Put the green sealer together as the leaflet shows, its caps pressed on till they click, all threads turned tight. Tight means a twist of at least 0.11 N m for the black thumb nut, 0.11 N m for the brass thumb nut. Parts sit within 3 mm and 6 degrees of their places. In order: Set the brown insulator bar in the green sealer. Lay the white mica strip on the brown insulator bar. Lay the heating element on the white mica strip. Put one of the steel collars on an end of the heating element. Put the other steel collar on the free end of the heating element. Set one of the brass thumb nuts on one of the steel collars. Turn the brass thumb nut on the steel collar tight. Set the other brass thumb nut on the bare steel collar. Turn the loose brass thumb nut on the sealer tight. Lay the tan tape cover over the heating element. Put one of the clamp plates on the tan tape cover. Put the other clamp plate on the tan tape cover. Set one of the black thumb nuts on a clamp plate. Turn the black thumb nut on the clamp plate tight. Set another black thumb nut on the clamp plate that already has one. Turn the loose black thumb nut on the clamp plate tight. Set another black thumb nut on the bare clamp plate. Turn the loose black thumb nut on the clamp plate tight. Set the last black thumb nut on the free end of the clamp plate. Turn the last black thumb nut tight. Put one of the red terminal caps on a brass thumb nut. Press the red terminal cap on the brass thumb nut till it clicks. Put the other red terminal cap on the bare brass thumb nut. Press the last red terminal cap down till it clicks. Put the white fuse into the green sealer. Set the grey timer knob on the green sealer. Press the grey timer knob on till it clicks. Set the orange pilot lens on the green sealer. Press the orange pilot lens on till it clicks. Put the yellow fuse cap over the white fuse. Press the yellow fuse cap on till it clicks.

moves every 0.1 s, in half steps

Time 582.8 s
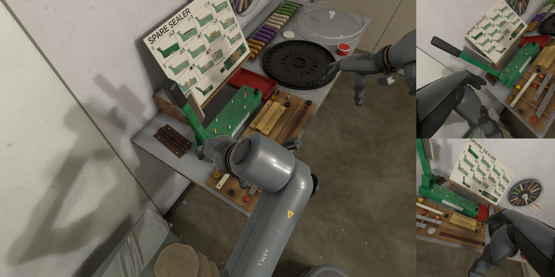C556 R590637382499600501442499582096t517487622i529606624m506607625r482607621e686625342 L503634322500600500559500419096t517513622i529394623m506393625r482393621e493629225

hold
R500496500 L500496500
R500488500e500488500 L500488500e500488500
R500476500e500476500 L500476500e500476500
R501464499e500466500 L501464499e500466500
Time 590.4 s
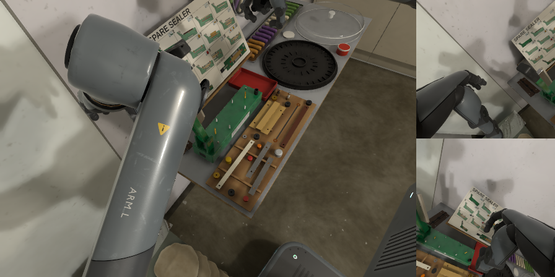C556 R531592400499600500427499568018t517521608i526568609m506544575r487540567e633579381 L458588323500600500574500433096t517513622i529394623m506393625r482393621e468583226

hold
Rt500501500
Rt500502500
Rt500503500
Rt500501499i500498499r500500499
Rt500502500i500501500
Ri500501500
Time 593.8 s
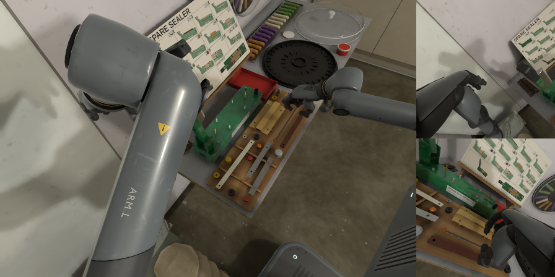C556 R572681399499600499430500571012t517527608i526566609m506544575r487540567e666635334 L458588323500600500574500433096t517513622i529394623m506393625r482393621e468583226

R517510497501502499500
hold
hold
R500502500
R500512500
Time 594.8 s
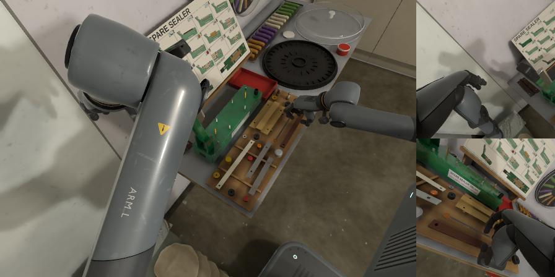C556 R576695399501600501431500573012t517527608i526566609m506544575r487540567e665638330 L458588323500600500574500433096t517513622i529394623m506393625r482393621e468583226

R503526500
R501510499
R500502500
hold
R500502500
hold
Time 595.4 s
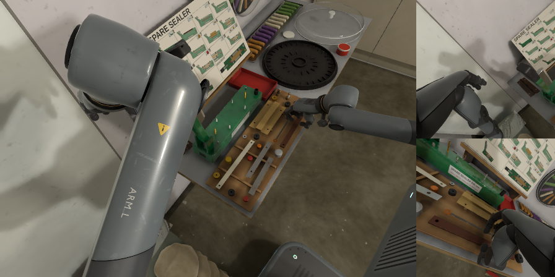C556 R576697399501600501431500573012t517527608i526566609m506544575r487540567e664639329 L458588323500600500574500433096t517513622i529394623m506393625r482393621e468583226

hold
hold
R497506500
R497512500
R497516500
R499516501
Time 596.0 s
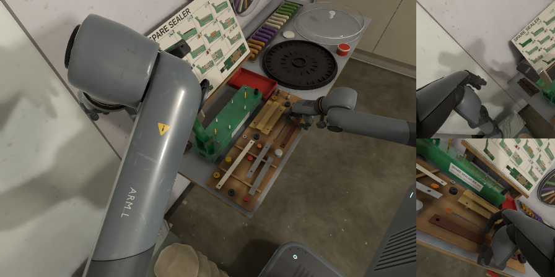C556 R575700399501600501431500573012t517527608i526566609m506544575r487540567e663640329 L458588323500600500574500433096t517513622i529394623m506393625r482393621e468583226

R500514500
R500508500t500502500i500497500
Rt500505500i500495500
hold
Ri500495500
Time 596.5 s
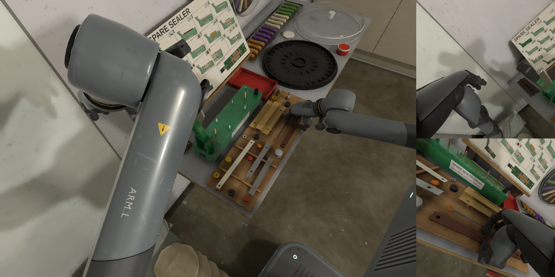C556 R576702399501600501431500573006t517530608i525562609m506544575r487540567e663640328 L458588323500600500574500433096t517513622i529394623m506393625r482393621e468583226

Ri500495500
Rt500497500i500499500
Rt500500498i500498498m500500499r500500498
Rt501502498i500497498m500500497r500500497
Ri500497498
Rt500503499i500497499m500500497r500500497
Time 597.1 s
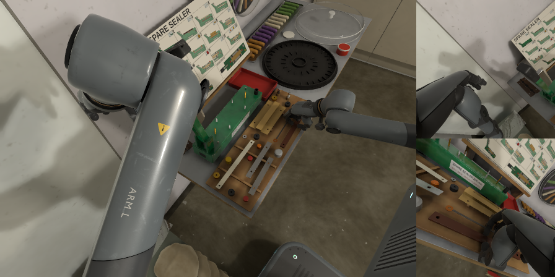C556 R575702399501600501431500573005t518530607i525560608m506544572r487540564e663640328 L458588323500600500574500433096t517513622i529394623m506393625r482393621e468583226

R500492500i500496499m500500497r500500497
R500482500m500500497r500500497
R500466500t501504500m500500497r500500497
R494450500t501505499i500496498m500500497r500500497
R469446503i500495498m500500497
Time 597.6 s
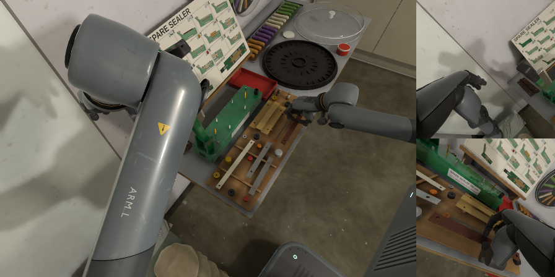C556 R574693399501600501431500573004t517530608i525559609m506544568r487540560e664638329 L458588323500600500574500433096t517513622i529394623m506393625r482393621e468583226

R439452507m500500497r500501498
R419460510
R412466511m500500497r500501498
R411468510
R412468511
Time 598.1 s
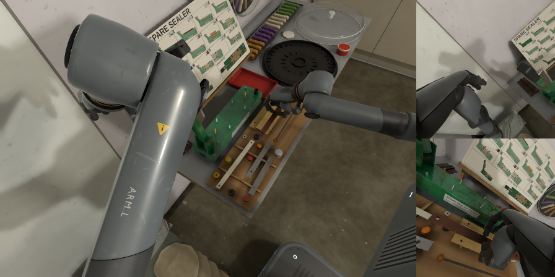C556 R552683402501600501431500573004t517530608i525559609m506544564r487541557e649643341 L458588323500600500574500433096t517513622i529394623m506393625r482393621e468583226

R412468511m500501499r500501499
R411470510500502500500
R410474509
R408476510
R412480511501500501500
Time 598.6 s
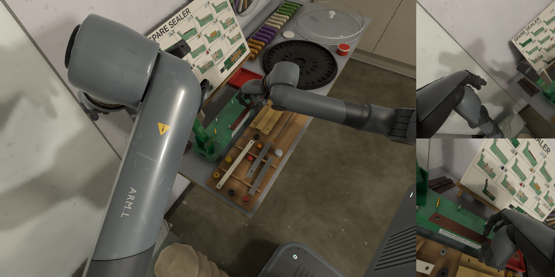C556 R527676405501600500432501573005t517530608i525558609m506545563r486542556e626644351 L458588323500600500574500433096t517513622i529394623m506393625r482393621e468583226

R419484510
R436494507
R453502504
R475506503
R492504500
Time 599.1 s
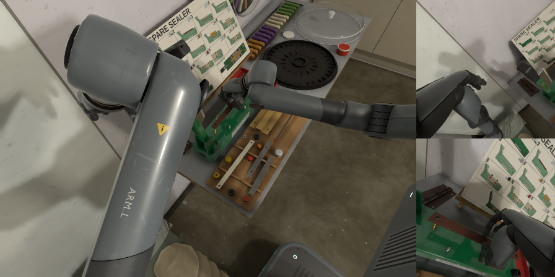C556 R513676407501600500432500573005t517530608i525558609m506545563r486542556e611642354 L458588323500600500574500433096t517513622i529394623m506393625r482393621e468583226

R500504500
hold
hold
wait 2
R500502500
R499506499
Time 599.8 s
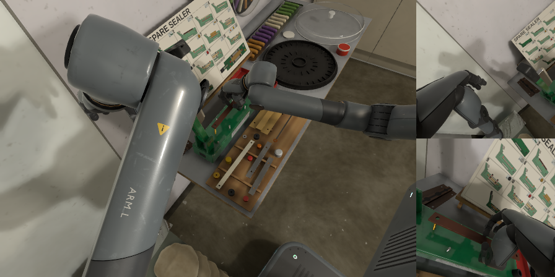C556 R513676407500600500432500573005t517530608i525558609m506545563r486542556e611642354 L458588323500600500574500433096t517513622i529394623m506393625r482393621e468583226

R499512499
R500516500
R500524500
R499532499e501500499
R499534499
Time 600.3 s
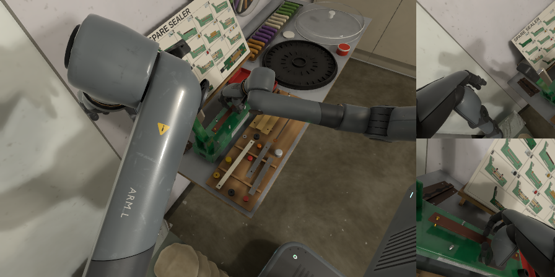C556 R513682407500600500432500573005t517530608i525558609m506545563r486542556e611643353 L458588323500600500574500433096t517513622i529394623m506393625r482393621e468583226

R501532501
R500524500
R500514500t500504498i500496498
Rt500501499i500499499
R501502499t500499500i500501500
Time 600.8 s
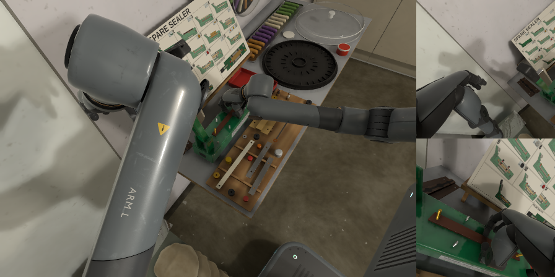C556 R513688407500600500432500573005t517530608i525559609m506545563r486542556e611643352 L458588323500600500574500433096t517513622i529394623m506393625r482393621e468583226

Rt500498500i500502500
R500500500t500497500i500503500
Rt500496500i500505500m500500502r500499502
Ri500506500m500500506r500499505
Rm500498507r500498506
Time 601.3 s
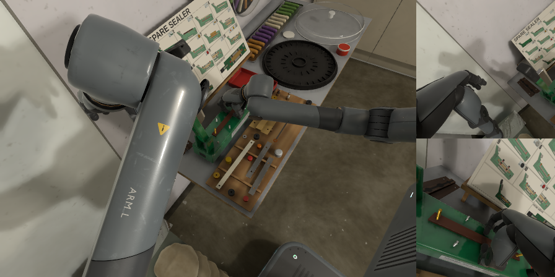C556 R513688407500600500432500573011t517527608i525564609m506545565r487541558e611643352 L458588323500600500574500433096t517513622i529394623m506393625r482393621e468583226

Rm500499508r500498506
R501498499r500499505
R501486496t500501500m500500504r500500504
R503476489501502499500t500499500i500502500
R503470466m500500502
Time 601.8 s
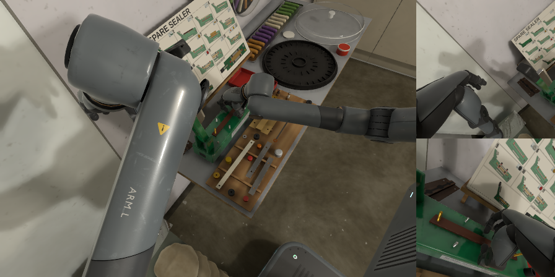C556 R513685406501600501432500574012t517526608i526566609m506543574r487540566e612643352 L458588323500600500574500433096t517513622i529394623m506393625r482393621e468583226

R506470441i500501500
R510480417
R511496401499502501500
R513512397
R511524398
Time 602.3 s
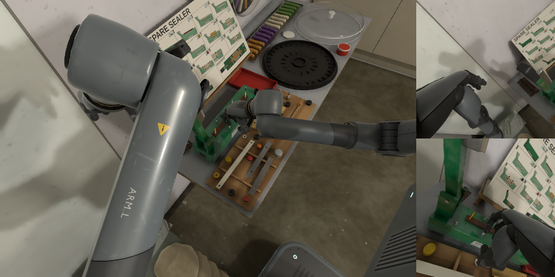C556 R515682383500600501433499575014t517525608i526568609m506543575r487540566e618649343 L458588323500600500574500433096t517513622i529394623m506393625r482393621e468583226

R510538408500502500500
R507546419e520516463
R506548443
R503544466
R501530484
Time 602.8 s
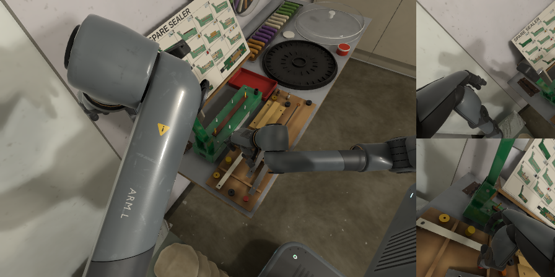C556 R517694365500600501434499575014t517525608i526567609m506543575r487540566e623653333 L458588323500600500574500433096t517513622i529394623m506393625r482393621e468583226

R501514496
hold
R501502501
hold
hold
hold
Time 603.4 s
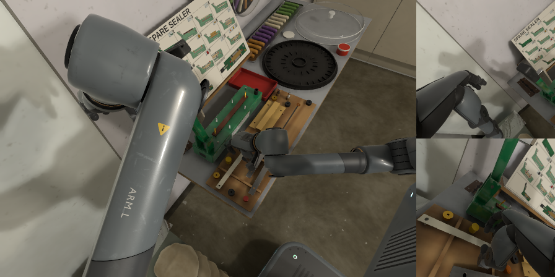C556 R517696364500600501434499575014t517525608i526567609m506543575r487540566e623654333 L458588323500600500574500433096t517513622i529394623m506393625r482393621e468583226

R500508500
R500516500499498499500
R500520500
R500518500
R500514500
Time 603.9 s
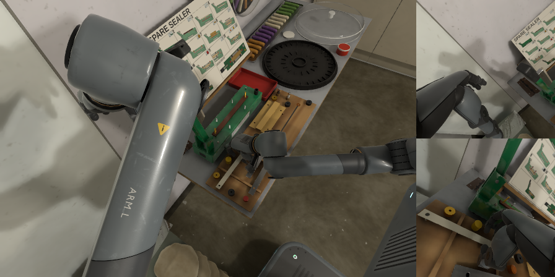C556 R517700364501600500433500575014t517525608i526567609m506543575r487540566e623654333 L458588323500600500574500433096t517513622i529394623m506393625r482393621e468583226

R500510500t500503500i500497500
Rt500505500i499495500
hold
Ri499495500
Ri499495500
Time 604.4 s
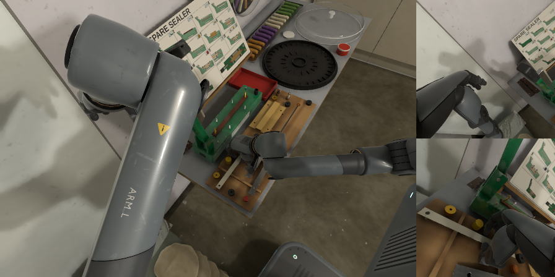C556 R517701364501600501433500575006t517530608i525562609m506543575r487540566e623654332 L458588323500600500574500433096t517513622i529394623m506393625r482393621e468583226

Rt500501500i499495500
Rt500502500i499495500
Rt500503500i499495500
Rt500499499i500499499
Rt501502499i500497498m500500498r500500499
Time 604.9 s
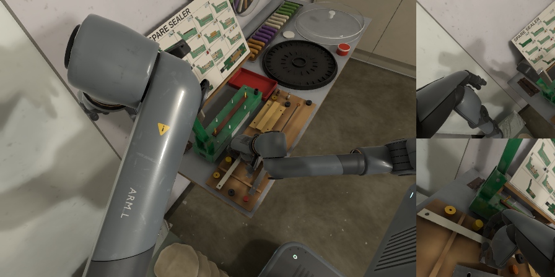C556 R517701364501600501433500575003t517531608i525557609m506543575r487540566e623654332 L458588323500600500574500433096t517513622i529394623m506393625r482393621e468583226

R501494499t501503498m500500497r500500497
R500480500t501504499i500497499
R501460501i500496498m500500497r500500497
R504446507t501504498m500500497r500500497
R516448538499502501500t501505498m500500497
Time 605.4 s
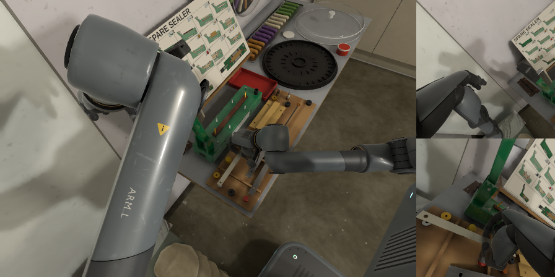C556 R518692365500600500433500575002t517531608i525556609m506544570r487540562e623653333 L458588323500600500574500433096t517513622i529394623m506393625r482393621e468583226

R526456571m500500497r500500497
R521462592496502501500e509480545
R510466600496502501500m500500497r500501498
R500468602496502501500
R493470600496502501500
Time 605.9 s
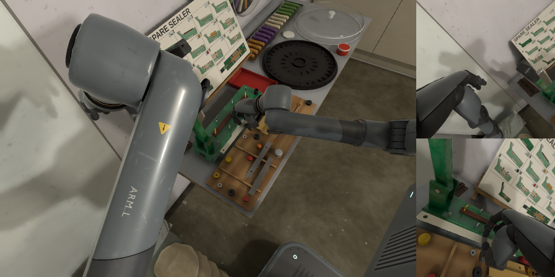C556 R522682391499600496435502576002t517531608i525556609m506544566r487541559e623648344 L458588324500600500574500433096t517513622i529394623m506393625r482393621e468583226

R487474595m500501499r500501499
R485478589499502501500
R479486569497502503500
R475492548499502501500
R482498524
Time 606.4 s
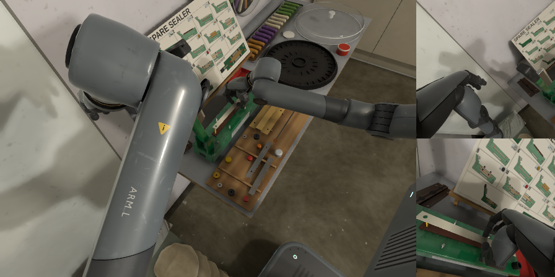C556 R516678410498600494436503577003t517531608i525556609m506545566r487542558e614642354 L458588324500600500574500433096t517513622i529394623m506393625r482393621e468583226

R490500507
R496500499
hold
hold
R500502500
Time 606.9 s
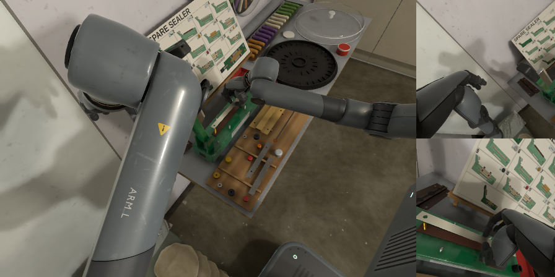C556 R515678411498600494436503577003t517531608i525556609m506545565r487542558e612642355 L458588323500600500574500433096t517513622i529394623m506393625r482393621e468583226

hold
hold
hold
R500500500503498500500
R499502499506496497500
R499504499
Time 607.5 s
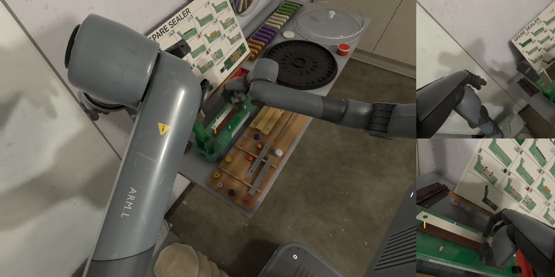C556 R515678411499600497435502576003t517531608i525556609m506545565r487542558e612642355 L458588323500600500574500433096t517513622i529394623m506393625r482393621e468583226

R500508500501500499500
R501512499
R501516499
R500524500
R500530500
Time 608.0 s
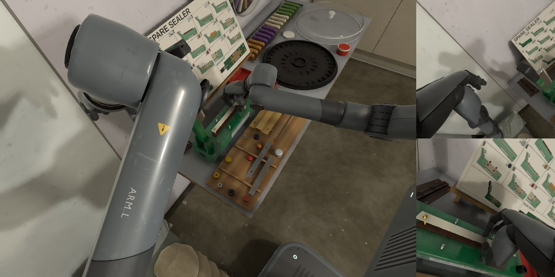C556 R515683410499600497435502576003t517531608i525556609m506545565r487542558e612642354 L458588323500600500574500433096t517513622i529394623m506393625r482393621e468583226

R500528500
R500520500
R500512500
R500506500t501504498i500497499
Rt500501500i500499500
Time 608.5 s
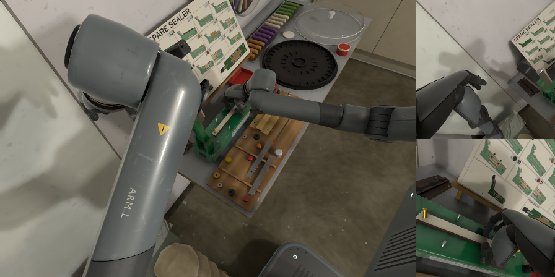C556 R515687411499600497435502576003t517531608i525556609m506545565r487542558e612643353 L458588323500600500574500433096t517513622i529394623m506393625r482393621e468583226

R500502500t500499500i500501500
Rt500498500
Rt500497500i500502500
Rt500496500i500503500
Rt500493501i501508500m500500501r500500501
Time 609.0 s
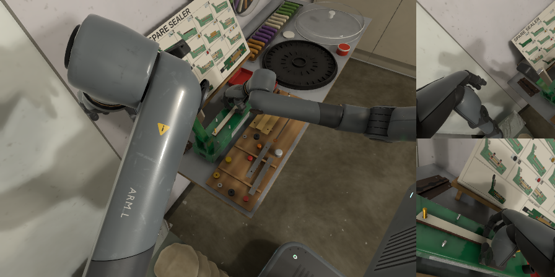C556 R515687411499600497435502576007t517528607i525559609m506545566r487542558e612643353 L458588323500600500574500433096t517513622i529394623m506393625r482393621e468583226

Rt500491502i501510500m500499505r500499505
Rt501494500m500499507r500498506
R500498497t501500500i500504500m500500507r500499505
R504490493500502500500t500503499r500500504
R508480486500506500500m500500503r500500503
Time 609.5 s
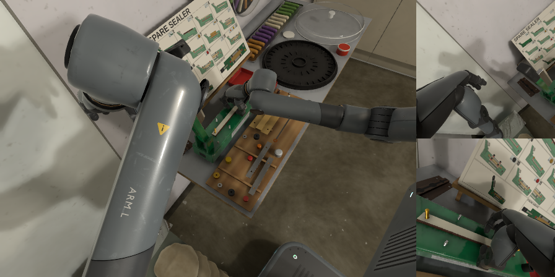C556 R516686410499600497436502577015t517524608i526568609m506544574r487541565e612643352 L458588323500600500574500433096t517513622i529394623m506393625r482393621e468583226

R514472480501508499500
R514470477501508499500
R508480486500506500500
R503494494e506498503
R500500500500500500500
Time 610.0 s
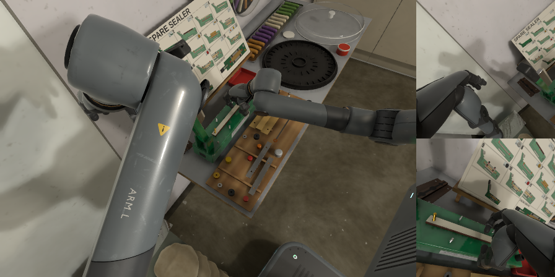C556 R518681406499600498440501580014t517525607i526568609m506544575r487540567e615644351 L458588323500600500574500433096t517513622i529394623m506393625r482393621e468583226

hold
hold
Rt500498504i500504506
Rt500488512i501515514
Rt499474515i502529515
Rt500468511i502529509
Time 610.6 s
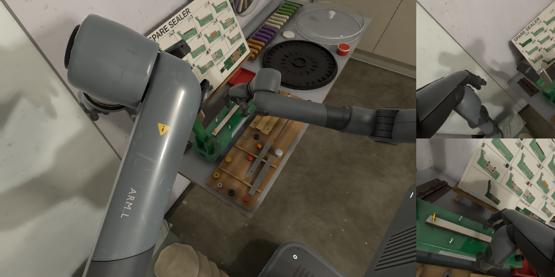C556 R518681406499600498440501580043t516508621i528590625m506544575r487540567e615644351 L458588323500600500574500433096t517513622i529394623m506393625r482393621e468583226

Rt500475504i502522501
Rt501487499
Rt500494498
Rt500497499
hold
R501498499t500509502i500497501
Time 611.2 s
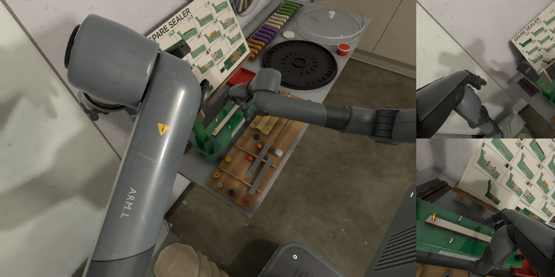C556 R518681406499600498440501580071t517487622i529605624m506544575r487540567e615644351 L458588323500600500574500433096t517513622i529394623m506393625r482393621e468583226

R507494490500504500500t500516502i499492501
R516492476501510499500t500517501i499489501
R524496456503516500500t500512500i499488500
R532510442503520500500t500511500i499489500
R537530435501524499500t500513500i499488500
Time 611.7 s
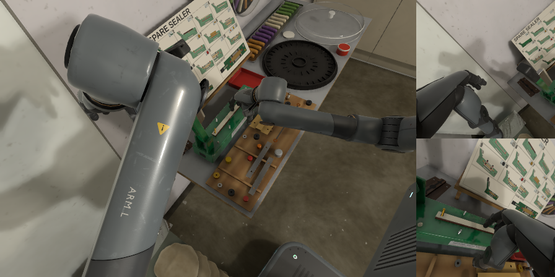C556 R523681397499600499449500586044t517507624i528590625m506544575r487540567e620648345 L458588323500600500574500433096t517513622i529394623m506393625r482393621e468583226

R535544439501524499500t500516500i499488500
R525550458501516499500t500513500i499488500
R516556476i499488500
R513558487494502494500t500499500i499487500
R510558493t500499500i499486501
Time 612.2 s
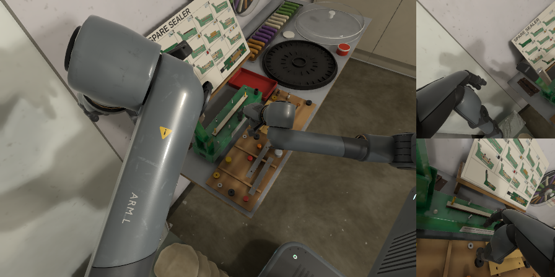C556 R528686388495600506461492592029t517523624i528593624m506544575r487540567e625652336 L459587322500600501574501433096t517513622i529394623m506393625r482393621e468583226

Rt500501500i499485501
R506554500486500486500t500502500
Rt500502500
Ri499492501m500500499r500500499
Rt500503499i499489501m500500497r500500497
